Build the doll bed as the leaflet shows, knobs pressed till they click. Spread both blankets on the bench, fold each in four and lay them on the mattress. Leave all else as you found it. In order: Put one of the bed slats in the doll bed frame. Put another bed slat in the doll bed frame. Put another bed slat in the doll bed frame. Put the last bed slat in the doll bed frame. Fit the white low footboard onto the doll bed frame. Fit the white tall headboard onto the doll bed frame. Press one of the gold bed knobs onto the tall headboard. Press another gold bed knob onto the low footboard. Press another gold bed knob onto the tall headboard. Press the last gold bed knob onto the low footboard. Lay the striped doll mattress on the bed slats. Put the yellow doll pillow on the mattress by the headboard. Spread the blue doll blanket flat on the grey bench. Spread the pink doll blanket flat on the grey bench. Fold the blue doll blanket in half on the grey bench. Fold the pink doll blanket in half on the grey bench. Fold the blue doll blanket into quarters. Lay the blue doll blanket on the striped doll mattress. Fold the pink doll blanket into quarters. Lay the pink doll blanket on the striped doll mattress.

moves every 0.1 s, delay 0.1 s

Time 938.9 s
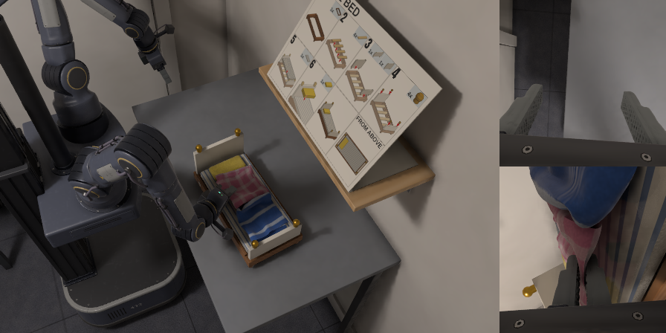C554 R491792443546544577458587475013e448690399 L429783558523597511541500409080e355676559

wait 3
R498499500
R497499499
R494499497
R492499496
R492499496
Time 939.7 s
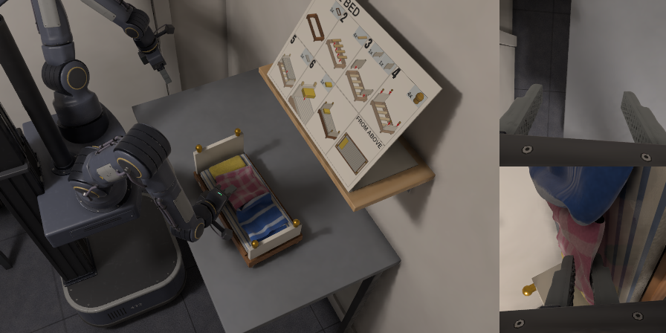C554 R490792442546544577458587476015e447690399 L429783558523597511541500409080e355676559

R491499496
R491499496
R491499495
R491499495
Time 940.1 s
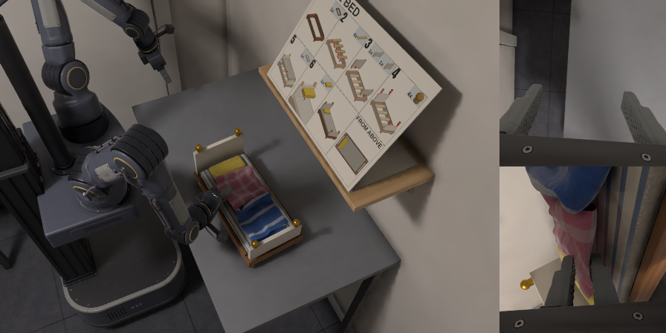C554 R487792441546544577458587475015e446689398 L429783558523597511541500409080e355676559

R490499495
R490499495
R490499495500500501500
R491498495
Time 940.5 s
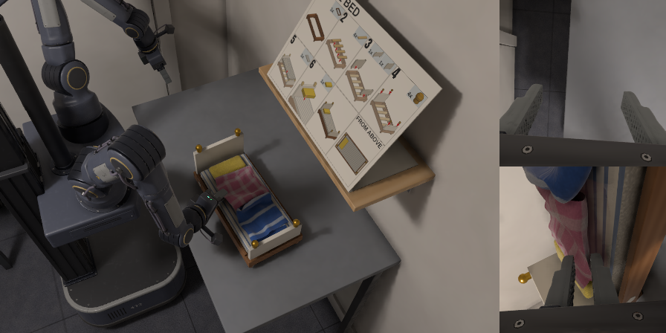C554 R483792438546544577458587476015e444689397 L429783558523597511541500409080e355676559

R490497495499500501500
R489496494499500502500
R489495493499500503500
R489494493498500503500
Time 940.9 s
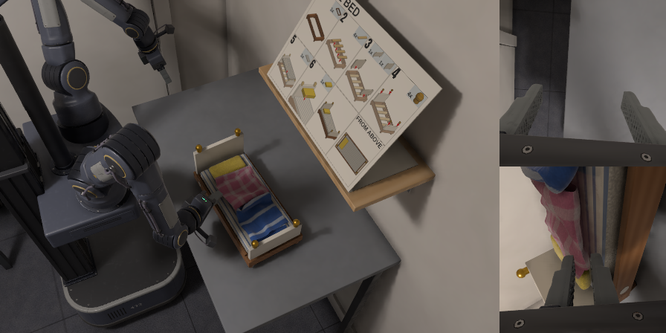C554 R479791436545546576455586475015e441686397 L429783558523597511541500409080e355676559

R489493493498500503500
R491494495498500503500
R494496497
hold
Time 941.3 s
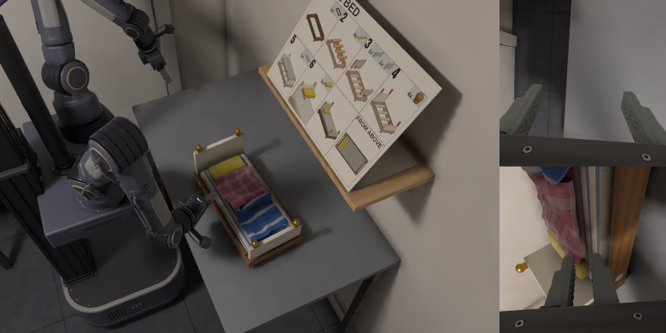C554 R476789434543550575452583472015e435683398 L429783558523597511541500409080e355676559

hold
hold
R500495498500500500505
R502489497500500500516
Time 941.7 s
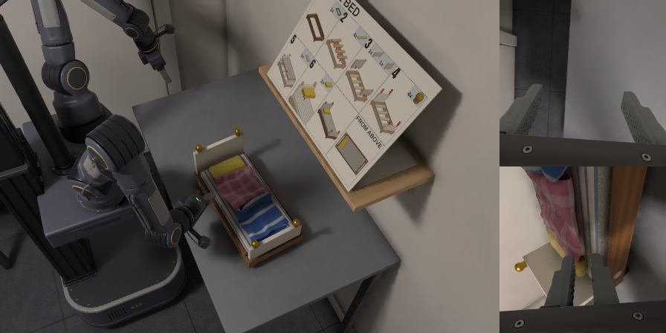C554 R475788433543550575452583472015e435683398 L429783558523597511541500409080e355676559

R506481496
R510475495500500499535
R514472494
R518472495500500500535
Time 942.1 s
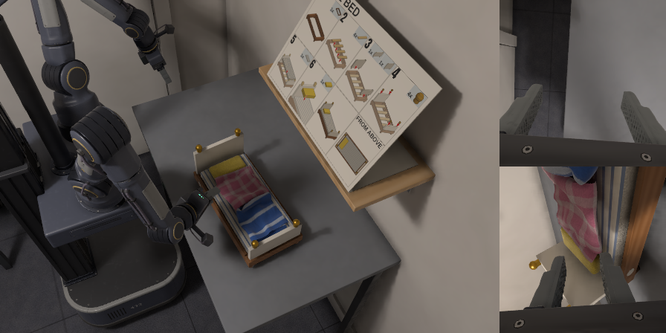C554 R479779431544550575452583472048e426678401 L429783558524597511541500409080e355676559

R521472496500500501500
R523473496499500502524
R523474495499500502500
R523474495499500502521
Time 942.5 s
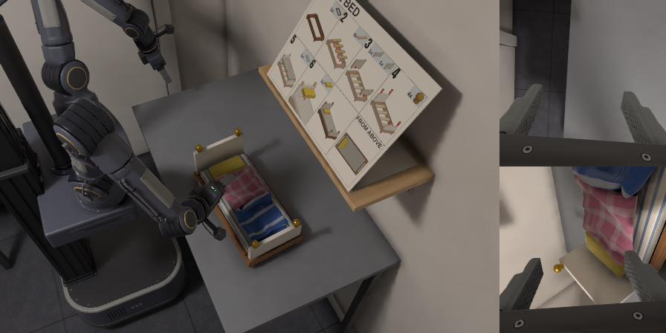C554 R489768430542552574450582471087e420675403 L429783558524597511541500409080e355676559

R522475496
R520477497499500501509
R515482497
R509488498500500501500
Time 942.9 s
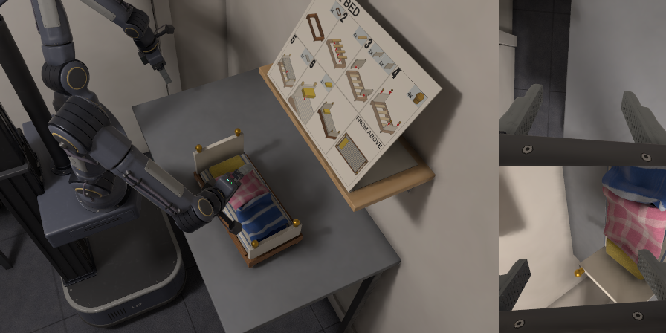C554 R497760428541554574448580470110e419675403 L429783558524597511541500409080e355676559

R504494499
hold
hold
hold
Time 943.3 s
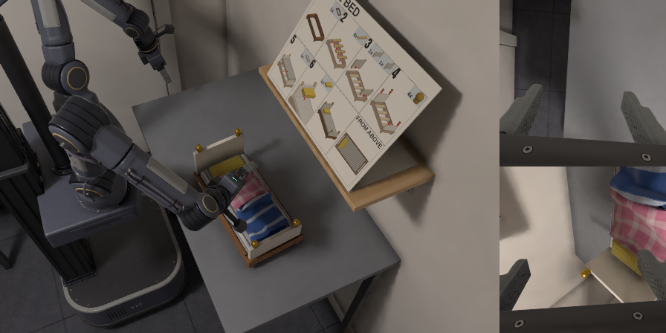C554 R499758428541554574448580470110e419675403 L429783558524597511541500409080e355676559

hold
hold
hold
hold
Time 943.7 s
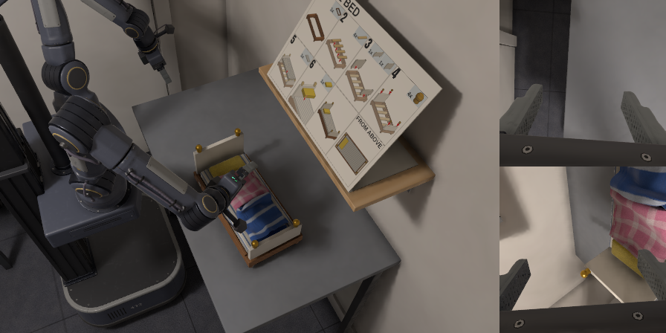C554 R498758428541554574448580470110e419675403 L429783558524597511541500409080e355676559

hold
hold
hold
hold
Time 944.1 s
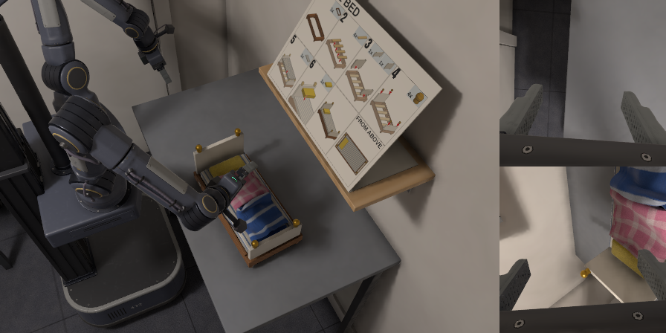C554 R498758428541554574448580470110e419675403 L429783558524597511541500409080e355676559

done
